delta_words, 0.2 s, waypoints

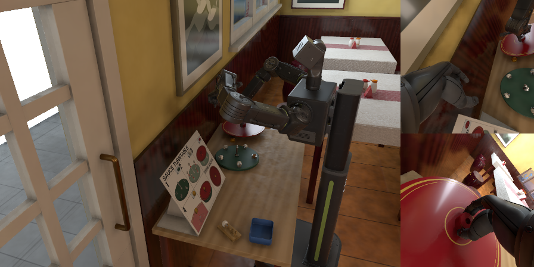R 252 937 1853, 0 100 0, 46 0 89, 31, tips 12 17 105, 20 61 105, 5 61 105, -9 36 47, -18 35 43. L 69 634 1449, 1 100 0, 51 0 -86, 24, tips 13 -14 104, 13 -65 105, 5 -36 63, -8 -34 55, -17 -33 50. Base. Camera 994, -1 47 88, 100 3 0

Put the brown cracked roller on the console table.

R up 1 tipaway 0 close 15t502522494i498489497m499488496r500500500l500500500 L right 2 down 21 away 5 tipnear 2 cw 3 tipleft 1 open 1t500500500i500500500m500500501r500500500l500500500 B500500500
